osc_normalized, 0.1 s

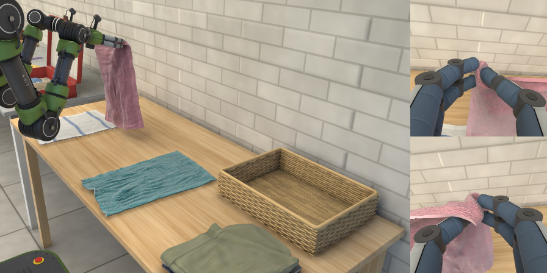R 565 -12 455, 95 0 -30, 0 -100 0, 0, tips 0 -7 146, 12 7 147, -12 8 148. L 565 209 455, 95 -7 -31, -7 -100 2, 0, tips 0 10 146, 12 -8 148, -12 -7 147. Base. Camera -194 -1510 777, 58 71 -41, 78 -62 2

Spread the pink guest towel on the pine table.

[0.000, 0.000, 0.000, 0.000, 0.000, 0.000, 0.99, 0.000, 0.000, 0.000, 0.000, 0.000, 0.000, 0.000, 0.000, 0.000, 0.000, 0.000, 0.000, 0.000, 0.000, 0.000, 1.00, 0.000, 0.000, 0.000, 0.000, 0.000, 0.000, 0.000, 0.000, 0.000, -0.032, -0.027, 0.000]
